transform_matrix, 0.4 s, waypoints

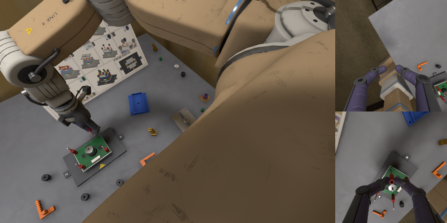R 400 -75 115, -2 2 -100, -96 -27 2, 6, tips 0 -10 145, 0 12 146. L 302 400 216, 0 0 -100, 75 -66 0, 18, tips 0 18 146, 0 -17 146. Base. Head -54 60. Camera 60 -52 617, 29 -41 -87, -81 -59 0
right matrix: 0.266 -0.964 -0.025 0.400 -0.964 -0.266 0.020 -0.075 -0.026 0.019 -0.999 0.115; gripper: 0.006; thumb: 0.000 -0.010 0.145; index: 0.000 0.012 0.146
left matrix: 0.658 0.753 -0.002 0.302 0.753 -0.658 -0.002 0.400 -0.002 0.000 -1.000 0.216; gripper: 0.018; thumb: 0.000 0.018 0.146; index: 0.000 -0.017 0.146
base: 0.000 0.000 0.000
head: -0.943 1.046

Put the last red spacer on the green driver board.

right matrix: 0.265 -0.964 -0.025 0.401 -0.964 -0.266 0.018 -0.075 -0.024 0.019 -1.000 0.093; gripper: 0.000; thumb: 0.000 0.003 0.140; index: 0.000 -0.007 0.137
left matrix: 0.658 0.753 -0.001 0.302 0.753 -0.658 -0.001 0.400 -0.002 -0.001 -1.000 0.216; thumb: 0.000 0.017 0.146
head: -0.940 1.045
